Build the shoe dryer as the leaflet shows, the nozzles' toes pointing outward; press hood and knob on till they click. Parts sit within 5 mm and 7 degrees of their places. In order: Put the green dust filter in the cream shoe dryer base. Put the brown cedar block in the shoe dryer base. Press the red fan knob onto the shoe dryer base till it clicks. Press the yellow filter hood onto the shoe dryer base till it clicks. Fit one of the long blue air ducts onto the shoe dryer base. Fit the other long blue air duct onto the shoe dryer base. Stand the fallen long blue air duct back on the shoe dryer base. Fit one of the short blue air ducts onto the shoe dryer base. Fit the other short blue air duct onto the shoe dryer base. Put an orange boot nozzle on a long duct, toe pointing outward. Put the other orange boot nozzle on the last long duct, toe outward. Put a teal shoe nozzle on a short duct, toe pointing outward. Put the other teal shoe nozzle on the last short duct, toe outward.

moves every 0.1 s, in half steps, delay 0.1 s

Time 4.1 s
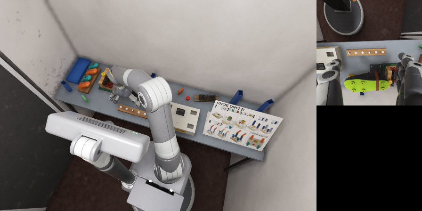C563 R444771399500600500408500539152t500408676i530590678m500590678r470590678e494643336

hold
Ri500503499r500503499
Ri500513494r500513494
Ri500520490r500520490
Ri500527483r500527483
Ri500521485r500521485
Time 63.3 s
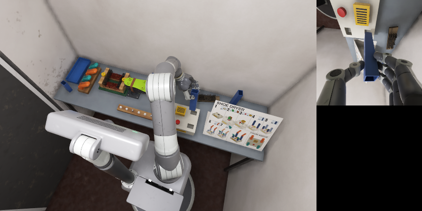C563 R553769408555581480527506596026t500477674i530521677m500526678r470524678e500648345

Rt500518493i500491497m500486496
hold
Rt500518493m500487496r500488496
Rt500517493i500492497
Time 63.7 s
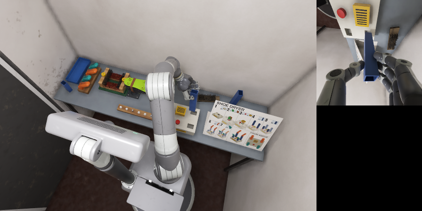C563 R553770408555581479528506596026t500477674i530520677m500526678r470524678e499651348

hold
hold
hold
R513502494499500503500
R524506490497500505500
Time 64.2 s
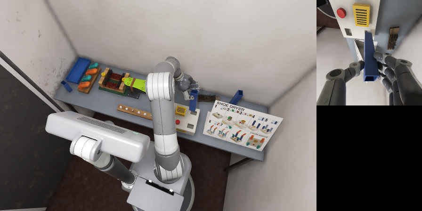C563 R553770407555581479528506596026t500477674i530520677m500526678r470524678e499651348

R521506493
R508506497
R497506499
R498508501
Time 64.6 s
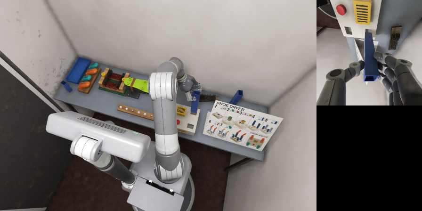C563 R556772406553582478528508596026t500477674i530520677m500526678r470524678e502651349

R501506502
R499502503
R497500503
hold
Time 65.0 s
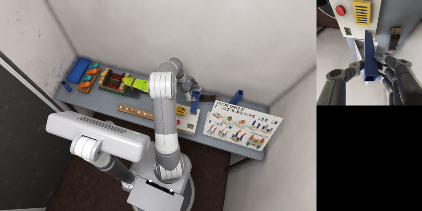C563 R556773407553582478528508596026t500477674i530520677m500526678r470524678e501651350

R501504497504500501500
R503506491507500502500
hold
hold
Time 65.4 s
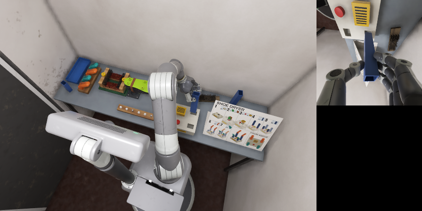C563 R556774406553583480528505596026t500477674i530520677m500526678r470524678e502650349

R500500500
hold
hold
hold
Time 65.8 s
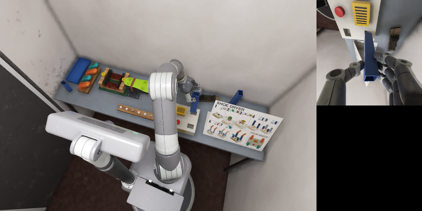C563 R556774406553583481528505596026t500477674i530520677m500526678r470524678e502650348

R506506481509500503500
R513512464519500506500
R517516456521500508500
R511520465517498507500
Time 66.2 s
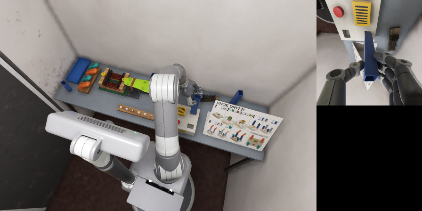C563 R558776401550586488528497596026t500477674i530520677m500526678r470524678e503647344

R503520482509500503500
R501516496
R500508500
hold
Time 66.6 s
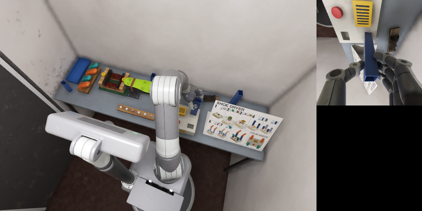C563 R559779398549587494528491596026t500477674i530520677m500526678r470524678e504645340

hold
Rt500513495i500494497m500490497r500491497
Rt500505498i500498499m500497499r500497499
Rt500499500i500501500m500501500r500501500
Rt500498500i500502500m500502500r500502500
Rt500497500i500504500m500503500r500503500
Rt500496500i500505500m500504500r500504500
